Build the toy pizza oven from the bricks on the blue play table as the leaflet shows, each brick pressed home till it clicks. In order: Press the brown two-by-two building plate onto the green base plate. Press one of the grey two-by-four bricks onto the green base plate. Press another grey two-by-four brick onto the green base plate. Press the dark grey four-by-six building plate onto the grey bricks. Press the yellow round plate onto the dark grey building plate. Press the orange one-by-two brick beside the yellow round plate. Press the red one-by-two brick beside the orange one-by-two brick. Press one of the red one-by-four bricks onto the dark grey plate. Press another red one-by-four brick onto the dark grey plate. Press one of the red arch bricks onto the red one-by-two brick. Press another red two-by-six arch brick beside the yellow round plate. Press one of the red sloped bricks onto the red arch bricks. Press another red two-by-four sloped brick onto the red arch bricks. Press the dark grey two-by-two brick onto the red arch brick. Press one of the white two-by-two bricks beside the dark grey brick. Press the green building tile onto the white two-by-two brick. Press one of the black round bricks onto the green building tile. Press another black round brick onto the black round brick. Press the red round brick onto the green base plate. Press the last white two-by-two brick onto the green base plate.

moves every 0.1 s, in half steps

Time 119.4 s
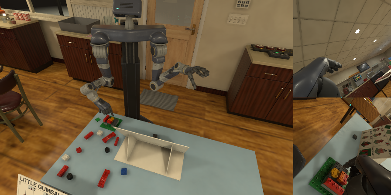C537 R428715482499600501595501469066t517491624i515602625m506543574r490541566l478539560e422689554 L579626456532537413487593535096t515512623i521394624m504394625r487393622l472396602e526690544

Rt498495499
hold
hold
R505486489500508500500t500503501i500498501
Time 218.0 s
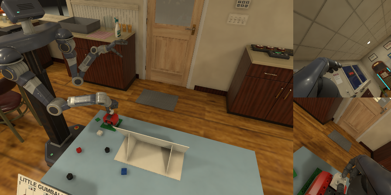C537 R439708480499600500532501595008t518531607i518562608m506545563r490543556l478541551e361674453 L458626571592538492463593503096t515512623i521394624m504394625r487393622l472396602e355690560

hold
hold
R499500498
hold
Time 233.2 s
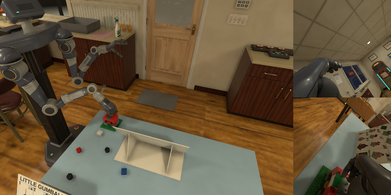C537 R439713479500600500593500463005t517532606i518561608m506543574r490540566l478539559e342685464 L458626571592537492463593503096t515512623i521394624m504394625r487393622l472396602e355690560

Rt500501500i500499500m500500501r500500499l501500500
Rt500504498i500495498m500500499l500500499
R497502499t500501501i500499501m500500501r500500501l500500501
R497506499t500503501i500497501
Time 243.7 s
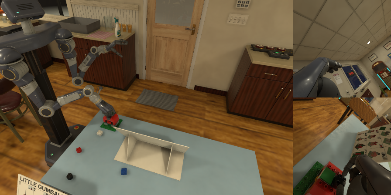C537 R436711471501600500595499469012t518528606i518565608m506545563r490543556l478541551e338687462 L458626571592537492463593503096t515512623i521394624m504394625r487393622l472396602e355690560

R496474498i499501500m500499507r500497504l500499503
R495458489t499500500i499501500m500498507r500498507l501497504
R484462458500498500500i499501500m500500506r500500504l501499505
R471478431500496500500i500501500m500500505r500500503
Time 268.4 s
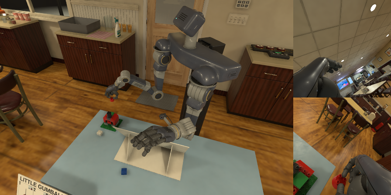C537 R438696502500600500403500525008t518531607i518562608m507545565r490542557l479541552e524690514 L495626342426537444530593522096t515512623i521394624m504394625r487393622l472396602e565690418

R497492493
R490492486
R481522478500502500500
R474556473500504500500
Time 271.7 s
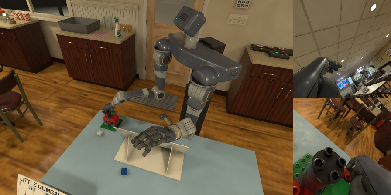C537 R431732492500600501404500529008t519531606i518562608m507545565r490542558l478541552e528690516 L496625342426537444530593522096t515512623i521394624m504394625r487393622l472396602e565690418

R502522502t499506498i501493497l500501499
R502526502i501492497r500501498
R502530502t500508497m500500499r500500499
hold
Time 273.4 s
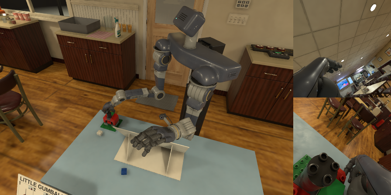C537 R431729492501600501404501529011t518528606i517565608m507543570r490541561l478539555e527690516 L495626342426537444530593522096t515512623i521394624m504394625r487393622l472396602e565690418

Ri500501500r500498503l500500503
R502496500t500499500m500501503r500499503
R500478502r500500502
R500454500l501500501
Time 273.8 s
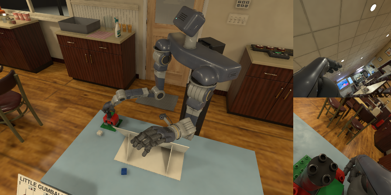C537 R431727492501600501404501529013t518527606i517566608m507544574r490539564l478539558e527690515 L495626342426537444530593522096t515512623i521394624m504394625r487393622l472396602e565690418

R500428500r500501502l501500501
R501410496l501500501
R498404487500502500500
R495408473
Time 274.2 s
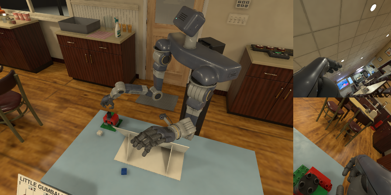C537 R430709491500600501404500529013t518527606i517566608m507544574r490540566l479539559e521690513 L495626342426537444530593522096t515512623i521394624m504394625r487393622l472396602e565690418

R487430445
R482458420
R478486405500502500500
R476508404
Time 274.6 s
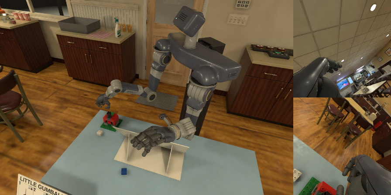C537 R427699477501600501405500530013t518527606i517566608m507544574r490540566l479539559e508686504 L495626342426537444530593522096t515512623i521394624m504394625r487393622l472396602e565690418

R479534413
R482556426498502502500
R488576441
R491588456
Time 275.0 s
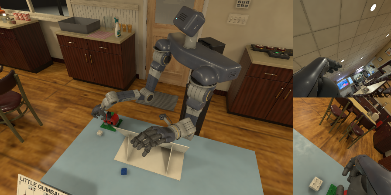C537 R422710457500600501405500531013t518527606i517566608m507544574r490540566l479539559e504683498 L495626342426538444530593522096t515512623i521394624m504394625r487393622l472396602e565690418

R493588468
R494580475
R496564485
R499544496498502502500
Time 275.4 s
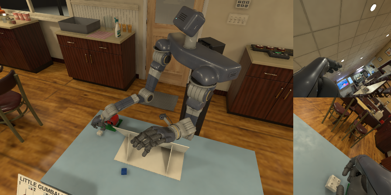C537 R420728451500600501405500531013t518527606i517566608m507544574r490540566l479539559e504683497 L495626342426538444530593522096t515512623i521394624m504394625r487393622l472396602e565690418

R502522500
hold
hold
hold
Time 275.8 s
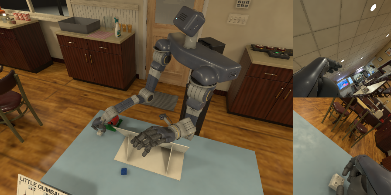C537 R420731451500600500405500532013t518527606i517566608m507544574r490540566l479539559e504683497 L495626342426537444530593522096t515512623i521394624m504394625r487393622l472396602e565690418

R500506502
R500512502
R502514502
R502512502
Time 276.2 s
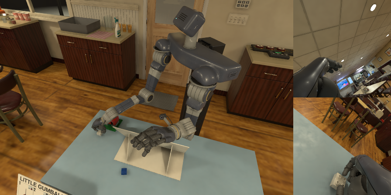C537 R420733451500600500405500532013t518527606i517566608m507544574r490540566l479539559e504683497 L495626342426538444530593522096t515512623i521394624m504394625r487393622l472396602e565690418

hold
hold
Rt500504500i501496500
R502500500t500505500i501495500
Ri501495500
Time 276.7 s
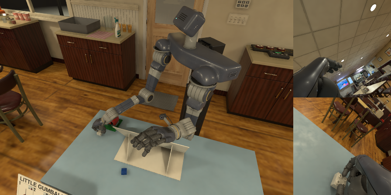C537 R420734451500600500405500532009t518530606i518563608m507544574r490540566l479539559e504683497 L495626342426537444530593522096t515512623i521394624m504394625r487393622l472396602e565690418

Rt500503500i500495500
Rt500500499i500498499
Rt500503497i500495497m500500498r500500498l500500498
Rt501505496i501494496m500500497r500500497
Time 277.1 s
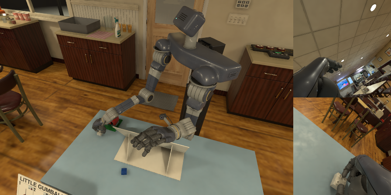C537 R420734451500600500405500532008t517530606i518562608m507544574r490540566l479539559e504683497 L495626342426537444530593522096t515512623i521394624m504394625r487393622l472396602e565690418

Rt501503498i501497498m500500497l501500497
Rt500501499m500500497r500500497
Rm500500497r500500497l501500498
Rm500500497l500500498
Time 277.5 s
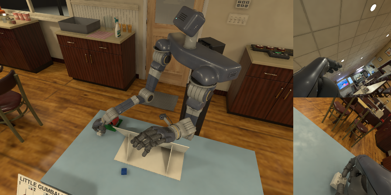C537 R420734451500600500405500532008t518530606i518562608m507544570r490540562l479539556e504683497 L495626342426537444530593522096t515512623i521394624m504394625r487393622l472396602e565690418

Rm500500497r500500497l500500498
hold
R502494502m500500497r500501498l500501498
R503474505
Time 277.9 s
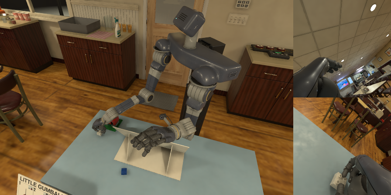C537 R420733451500600500405500532008t518530606i518562608m507544566r490540559l479540553e504683497 L495626342426538444530593522096t515512623i521394624m504394625r487393622l472396602e565690418

R505452507
R512428514r499501499
R521412522
R528406527500498500500t499502499
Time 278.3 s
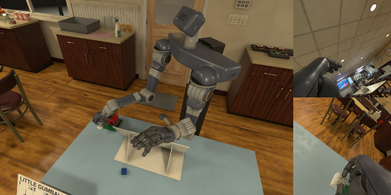C537 R423716454499600500405500532008t518530606i518562608m507544565r490541558l479541553e506684498 L495626342426537444530593522096t515512623i521394624m504394625r487393622l472396602e565690418

R533406534i500496498r500501499l500501499
R543418546t500503498i501495498m500501499
R553432556t500504497i501494497m500501498r500501498l500501499
R563456568t500505497i501493497
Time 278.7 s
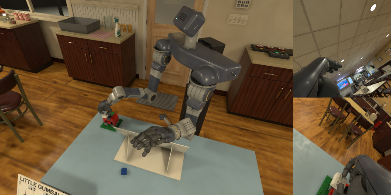C537 R433699465499600499405499531008t518531606i518562608m507545564r490542557l478542552e510686502 L495626342426538444530593522096t515512623i521394624m504394625r487393622l472396602e565690418

R570478575t500506497r500501499l500500499
R574500578
R572518576t500507497i502491496
R560546563
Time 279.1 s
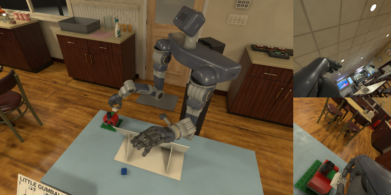C537 R447700479499600499405499531008t518531606i518562608m507545563r490543556l478542551e525690514 L495626342426537444530593522096t515512623i521394624m504394625r487393622l472396602e565690418

R545570546t500506497
R526584527t500505497i501493497
R512584512t499503498i500495498
R503568505m500500501l501500501
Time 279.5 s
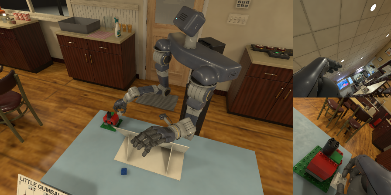C537 R454719486500600500405500531008t518531607i518562608m507545563r490543556l478542551e539689524 L495626342426537444530593522096t515512623i521394624m504394625r487393622l472396602e565690418

R502546502t499504498i501494497
R502522500t500503498
R502506500i501495498
Rr500499501
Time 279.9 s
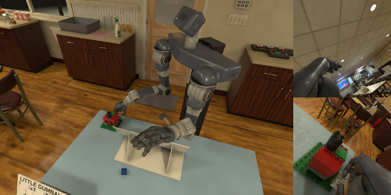C537 R454723486500600500405500531008t518531607i518562608m507545564r490543556l478542552e541689525 L495626342426537444530593522096t515512623i521394624m504394625r487393622l472396602e565690418

R502498500500498500500m500499501
hold
hold
R499500496499500504500
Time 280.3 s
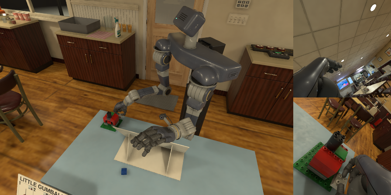C537 R454723486499600500405499531007t518531607i518562608m507544565r490542557l478542552e541689525 L495626342426537444530593522096t515512623i521394624m504394625r487393622l472396602e565690418

R498504489499500506500
R499514492
R500524498
R502528500
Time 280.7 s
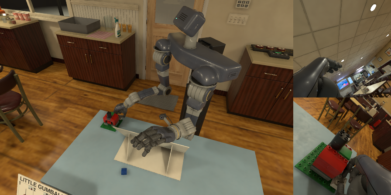C537 R453727484497600500405498531007t518531607i518562608m507544565r490542557l478542552e541689525 L495626342426538444530593522096t515512623i521394624m504394625r487393622l472396602e565690418

R502526498
R500518498
R500510498
R500504500
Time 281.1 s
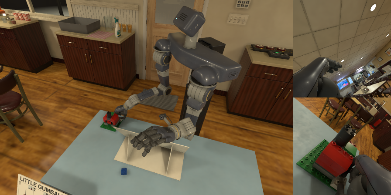C537 R453731483497600499405498531007t518531607i518562608m507544565r490542557l478542552e541689526 L495626342426537444530593522096t515512623i521394624m504394625r487393622l472396602e565690418

R500504500
hold
hold
R502506502t499502499l500499501
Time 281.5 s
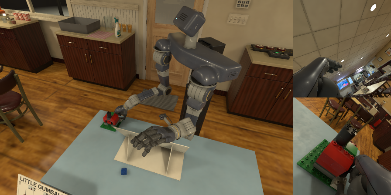C537 R453731483497600499405497531007t518531606i518562608m507544565r490542557l478542552e541689526 L495626342426537444530593522096t515512623i521394624m504394625r487393622l472396602e565690418

R502510502
R502514502t499503499i501494497
R502518502t499504499i501493497m500501499l500501499
R502520502t499505498i501492496r500501499
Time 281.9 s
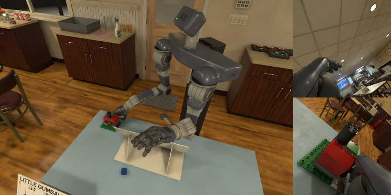C537 R453732483496600499405497531008t518531606i518562608m507545564r490542558l478541552e541689526 L496626342426537444530593522096t515512623i521394624m504394625r487393622l472396602e565690418

R502522502t499506498m500501498
R502526502i502491496r500501499
R502528502t501507498r500500499
hold
R500528502
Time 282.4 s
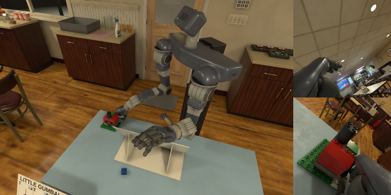C537 R453733483496600499405496531008t518531605i518563607m507545563r490543556l478542551e541689526 L496625342426537444530593522096t515512623i521394624m504394625r487393622l472396602e565690418

hold
hold
R500514502t500504499i501495499
R500500502t499500500i500499500
R500496500t500498500i500501500
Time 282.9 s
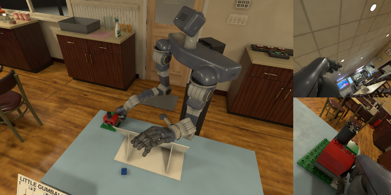C537 R453733483497600499405498531008t518531606i518563607m507545563r490543556l478542551e541689526 L495626342426538444530593522096t515512623i521394624m504394625r487393622l472396602e565690418

R502496500i500502500
R504494501
R504490503t500499500m500499503r500499502l500500501
R502474502i500501500m500499506r500498504l500500503
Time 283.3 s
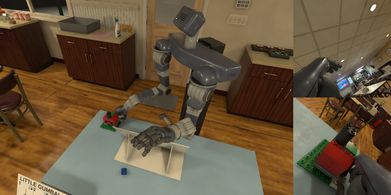C537 R453731484497600500405498531011t518529605i518565607m507545564r490542557l478542552e541689526 L495625342426537444530593522096t515512623i521394624m504394625r487393622l472396602e565690418

R500452502t499499501i499501500r500499503l500499504
R500426500m499500506r500499506l501498506
R502406500t499495501i499505500m499500505l501498504
R502396500t498488502i498513500m500499505r500499505l501499503
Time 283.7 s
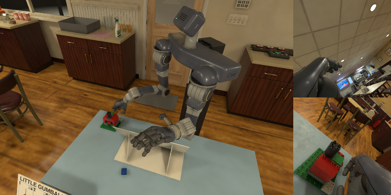C537 R453713484497600499405497531016t517526606i517568607m506544572r490541564l478539558e538689524 L495626342426537444530593522096t515512623i521394624m504394625r487393622l472396602e565690418

R499396504t498483509i498515508r500500502
R492404523t498486508r500500502l500500501
R484416546i499508507r500500501l500500501
R473440570t499497502
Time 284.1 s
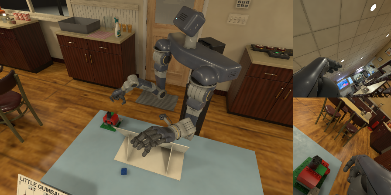C537 R451695488497600499405497531038t515510615i515582615m507543574r490541566l478539559e530690517 L495626342426537444530593522096t515512623i521394624m504394625r487393622l472396602e565690418

R464464589i500502501
R463478597t501500500
R462482599t501500500
R462484599
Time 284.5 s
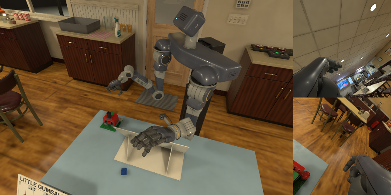C537 R443689509498600499405498530039t515509615i515584616m507543574r490540566l478539559e526690515 L495626342426537444530593522096t515512623i521394624m504394625r487393622l472396602e565690418

R463484597
R464484591
R469484584
R477488563
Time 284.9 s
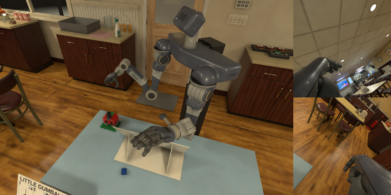C537 R435685529498600499405498530039t515509615i515584616m507543574r490540566l478539559e515689513 L495626342426537444530593522096t515512623i521394624m504394625r487393622l472396602e565690418

R485492542
R494496523
hold
hold
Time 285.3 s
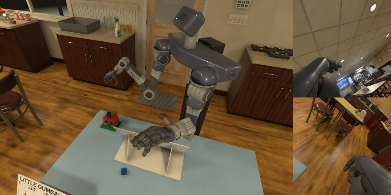C537 R433685535497600499405498531039t515509615i515584616m507543574r490540566l478539559e511688513 L495626342426537444530593522096t515512623i521394624m504394625r487393622l472396602e565690418

hold
hold
hold
hold
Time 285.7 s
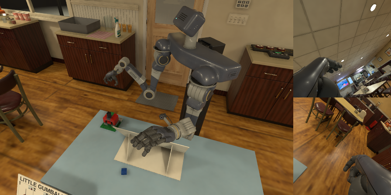C537 R433685535497600499405498531039t515509615i515584616m507543574r490540566l478539559e512688513 L495626342426537444530593522096t515512623i521394624m504394625r487393622l472396602e565690418

hold
hold
hold
hold
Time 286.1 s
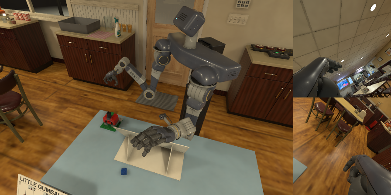C537 R433685535497600499405498531039t515509615i515584616m507543574r490540566l478539559e512688513 L495626342426537444530593522096t515512623i521394624m504394625r487393622l472396602e565690418

done
